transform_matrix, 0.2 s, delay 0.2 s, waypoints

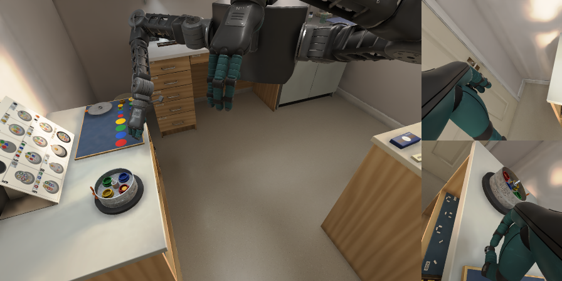R 360 -404 921, 10 -22 -97, 93 36 1, 2, tips 18 34 106, 19 57 108, 6 44 68, -10 41 61. L 520 81 1338, 0 0 -100, -100 0 0, 96, tips 15 12 123, 21 -106 124, 4 -106 125, -13 -107 122. Base. Camera 872 220 1537, -66 -34 -67, -42 91 -4
right matrix: -0.343 0.934 0.096 0.360 0.907 0.356 -0.224 -0.404 -0.243 0.010 -0.970 0.921; gripper: 0.002; thumb: 0.018 0.034 0.106; index: 0.019 0.057 0.108; middle: 0.006 0.044 0.068; ring: -0.010 0.041 0.061
left matrix: 0.000 -1.000 0.000 0.520 -1.000 0.000 0.000 0.081 0.000 0.000 -1.000 1.338; gripper: 0.096; thumb: 0.015 0.012 0.123; index: 0.021 -0.106 0.124; middle: 0.004 -0.106 0.125; ring: -0.013 -0.107 0.122
base: 0.000 0.000 0.000

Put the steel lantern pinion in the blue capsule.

right matrix: -0.188 0.980 0.058 0.374 0.951 0.197 -0.237 -0.399 -0.243 0.010 -0.970 0.924; gripper: 0.000; thumb: 0.018 0.035 0.105; index: 0.019 0.055 0.107; ring: -0.010 0.040 0.062
